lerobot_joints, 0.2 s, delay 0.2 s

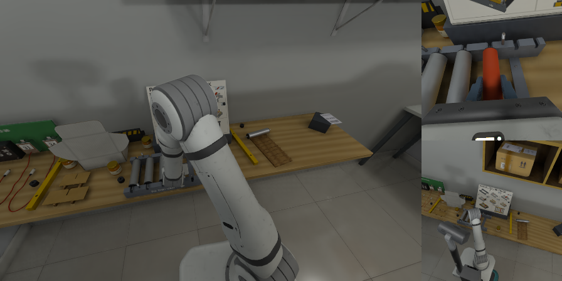R joints -36 33 133 -139 38 -12, 535 229 46, 76 5 -65, 6 -100 0, 37. Torso joints 515. Base. Head -9 43. Camera 6 137 692, 73 -12 -68, -16 -99 0
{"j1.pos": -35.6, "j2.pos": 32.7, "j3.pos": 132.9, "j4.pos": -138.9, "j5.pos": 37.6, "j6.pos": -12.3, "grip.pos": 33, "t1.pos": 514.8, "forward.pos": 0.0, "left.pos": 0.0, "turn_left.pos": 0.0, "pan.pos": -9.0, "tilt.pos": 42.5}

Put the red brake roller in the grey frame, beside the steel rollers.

{"j1.pos": -35.6, "j2.pos": 32.9, "j3.pos": 133.0, "j4.pos": -138.7, "j5.pos": 37.9, "j6.pos": -12.2, "grip.pos": 47, "t1.pos": 514.6, "forward.pos": 0.0, "left.pos": 0.0, "turn_left.pos": 0.0, "pan.pos": -9.0, "tilt.pos": 42.6}
